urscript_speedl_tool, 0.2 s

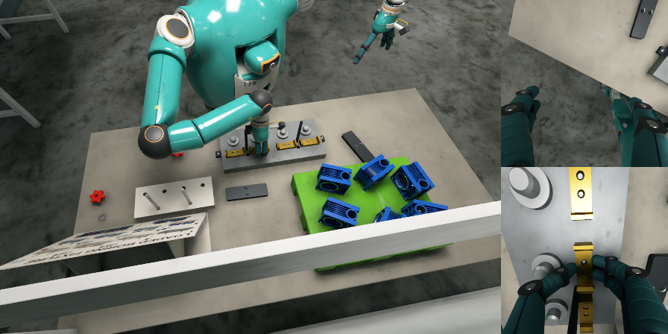R 21 774 525, 0 100 0, 18 0 -98, 19, tips 0 -19 145, 12 18 146, -12 17 146. L 430 601 823, 0 100 0, -83 1 -56, 126, tips 0 75 145, 12 -74 147, -12 -74 147. Base. Camera 822, -1 87 50, 100 1 0

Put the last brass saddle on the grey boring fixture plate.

speedl(in_tool([0.000, 0.000, 0.000, 0.00, 0.00, 0.00]), a=5) # right
rq_move(205) # right
set_thumb([0.000, -0.044, 0.011]) # right
set_index([0.000, 0.040, 0.008]) # right
set_middle([0.000, 0.045, 0.007]) # right
speedl(in_tool([0.000, 0.000, 0.000, 0.00, 0.00, 0.00]), a=5) # left
rq_move(0) # left
set_thumb([0.000, 0.000, 0.000]) # left
set_index([0.000, 0.000, 0.000]) # left
set_middle([0.000, 0.000, 0.000]) # left
set_base([0.000, 0.000, 0.00])
